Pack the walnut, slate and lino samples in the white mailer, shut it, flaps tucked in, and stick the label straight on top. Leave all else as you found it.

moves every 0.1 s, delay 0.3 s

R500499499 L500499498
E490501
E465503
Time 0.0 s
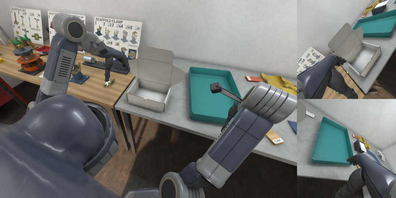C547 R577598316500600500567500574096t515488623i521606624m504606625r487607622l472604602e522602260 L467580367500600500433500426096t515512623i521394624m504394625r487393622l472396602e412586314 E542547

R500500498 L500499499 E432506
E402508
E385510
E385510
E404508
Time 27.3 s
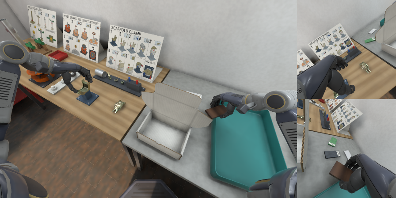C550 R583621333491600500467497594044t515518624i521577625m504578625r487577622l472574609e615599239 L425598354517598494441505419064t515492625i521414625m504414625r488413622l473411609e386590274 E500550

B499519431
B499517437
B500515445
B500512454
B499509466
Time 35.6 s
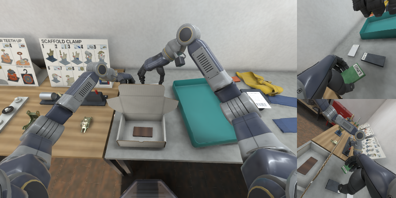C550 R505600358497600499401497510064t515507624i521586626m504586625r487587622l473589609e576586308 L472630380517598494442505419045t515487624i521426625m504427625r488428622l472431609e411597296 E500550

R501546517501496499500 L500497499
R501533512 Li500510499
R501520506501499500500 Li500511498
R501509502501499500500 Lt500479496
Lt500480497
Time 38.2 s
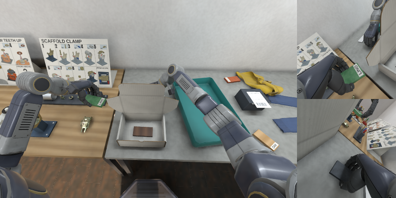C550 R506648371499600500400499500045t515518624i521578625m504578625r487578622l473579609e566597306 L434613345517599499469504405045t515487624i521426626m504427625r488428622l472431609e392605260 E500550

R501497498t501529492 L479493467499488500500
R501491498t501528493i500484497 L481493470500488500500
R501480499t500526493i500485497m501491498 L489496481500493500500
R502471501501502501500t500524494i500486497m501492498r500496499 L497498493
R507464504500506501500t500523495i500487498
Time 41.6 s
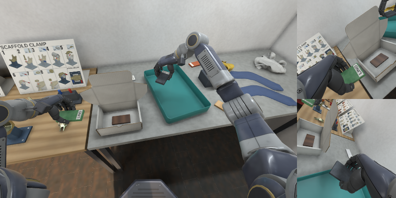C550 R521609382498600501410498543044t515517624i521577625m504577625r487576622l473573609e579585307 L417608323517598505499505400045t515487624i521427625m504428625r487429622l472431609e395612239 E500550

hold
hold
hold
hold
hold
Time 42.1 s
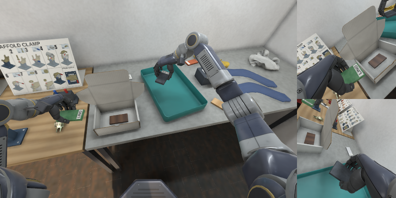C550 R521610381499600500410499543044t515517624i521577625m504577625r487576622l473573609e579585307 L418609322518598504499504400045t515487624i521427625m504428625r487429622l472431609e396612237 E500550

hold
hold
L508502501501499500500
L517506505501498500500
L530511511501496500500
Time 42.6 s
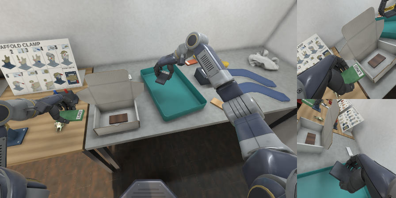C550 R521609381498600500410498543044t515517624i521577625m504577625r487576622l473573609e578585308 L418609322518598504499504400045t515487624i521427625m504428625r487429622l472431609e396612237 E500550

L541516516502494501500
L548520518503493501500
L550520519503492500500e518513522
L550520518502493500500e517510525
L546522518502493501500e519510524
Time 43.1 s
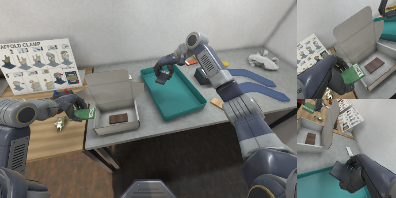C550 R521609381499600501410498543044t515517624i521577625m504577625r487576622l473573609e579585308 L430614328517598507505506400045t515487624i521427625m504428625r487428622l472431609e401616242 E500550

L536525514501494501500e518509516
L525527509500496500500e515508506
L513529505498498499500
L504530502497499499500
L500526500497500499500
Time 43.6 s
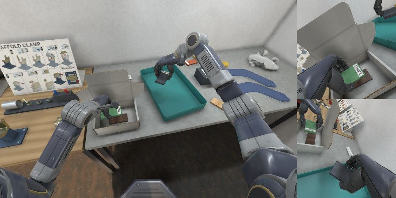C550 R521609381498600501410498543044t515517624i521577625m504577625r487576622l473573609e578585308 L455627338515598512518509402045t515487624i521427625m504428625r487429622l472431609e411623254 E500550

L500519499
L500512499
L499507499t500485498i500508498m500505498
L499503499t500495500i500503500m500502500r500501500
Lt500501500i500499500m500499500r500499500l500499500
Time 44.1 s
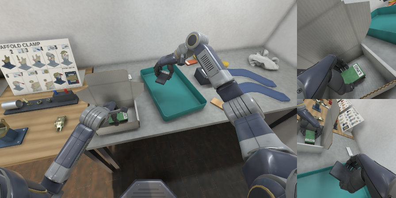C550 R521609381498600501410498543044t515517624i521577625m504577625r487576622l473573609e578585308 L459641339516598508520505402045t515487624i521427625m504428625r487429622l472431609e416626249 E500550

L500500498t500502500i500498500m500498500r500498500l500497500
Lt500503500i500497500m500497500r500496500l500496500
Lt500504500i500496500m500496500r500495500l500495500
Li500492500m500492500r500489500l500488500
Lt499500500i500494500m500492500r500491500l501490500
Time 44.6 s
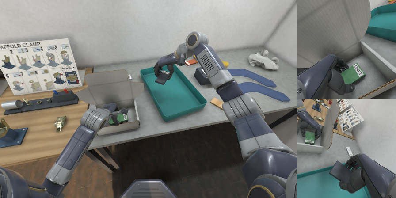C550 R521609381498600501410498543044t515517624i521577625m504577625r487576622l473573609e578585308 L459644339516598508520505402048t515489624i521425626m504426625r487428622l472431609e417626248 E500550

L500499499t500498500m500495500
Lr500499500l500496500
hold
Lt500499500
hold
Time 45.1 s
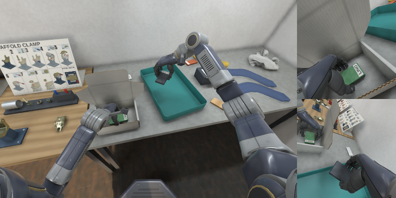C550 R521609381498600501410498543044t515517624i521577625m504577625r487576622l473573609e578585308 L459644339516598508520505402059t515491624i521417626m504417625r487416622l473417609e417626248 E500550

hold
L500494499
L500486498501500500500
L500475498503500501500e492495511
L499467497504501502500e488493516
L497468495505505503500e487492512
R500499497 L493473493505510505500t500496500i500504500m500504500r500504500l500504500
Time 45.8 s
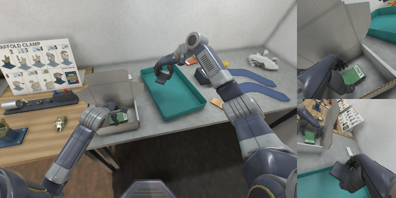C550 R521609381498600501410498543044t515517624i521577625m504577625r487576622l473573609e578585308 L459640339516598509520506402058t515490624i521417626m504417625r487416622l473414609e417626249 E500550

R497499491501503501500 L488482491505516507500t500488500i500512500m500512500r500512500l500512500
R494501483503507502500 L485490488505520509500t500488500m500512500r500512500l500511500
R491502471505512503500 L485494487505521510500t500499500i500501500m500501500r500506499l500505500
R487503460506516504500m501491498r500497500 L486495487505522509500t500492499i500505499m500502500r500504499l500504500
R482504454506519506500 L485496486505523510500t500497500i500504500m500503500e471476475
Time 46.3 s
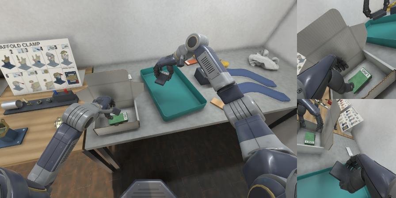C550 R520609379497600502411497546044t515517624i521577625m504577625r487576622l473573609e579586306 L455626336509598516500516401043t515483625i521425626m504425625r487424622l473423609e409622251 E500550

R478505450507521506500 L483496486505523511500t500496500m500505500r500502500l500502500e470470475
R473506452506521505500 L482496486505524511500t500493498i500504499m500503499e473468476
R468506458504519505500 L483496487505524510500t500499500i500501500m500501500e475467477
R463508466502518503500 L483496489505524509500i500499500e478466481
R459510474500517502500 L483495492506525509500e482468485
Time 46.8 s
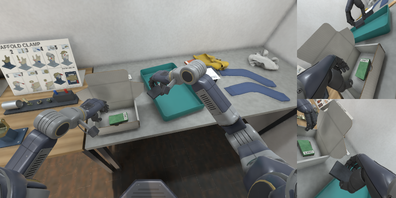C550 R510613357492598516433483572044t515517624i521577625m505576625r487576622l473573609e585606291 L445624330498597525454521414031t515476624i521431626m504430625r487430621l473428609e394610237 E500550

R453512482497515501500 L483493495507525508500e487473490
R449514489495514499500 L483492498507525507500e492483496
R447514492494513499500 L484492502507526506500e495492503
R446514493494512500500 L484490505508526505500e496497510
R452516493494511499500 L484489508508526504500e495499517
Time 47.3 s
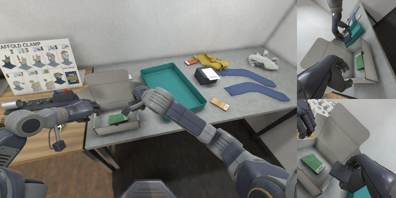C550 R487619342494598518460481590044t515517624i521577625m505576625r487576622l473573609e569614290 L435620326496593538417518447030t515475624i521431625m504430625r487430621l472428609e383593227 E500550

R460519494494509499500 L485488511508526503500e494498525
R474523496495505500500 L486487513508526502500e494496530
R489527498495502500500 L485487514508526502500e494493534
R499525500496501500500 L485487515509526502500e494490536
R501520499497500500500 L485487515509526502500e495487539
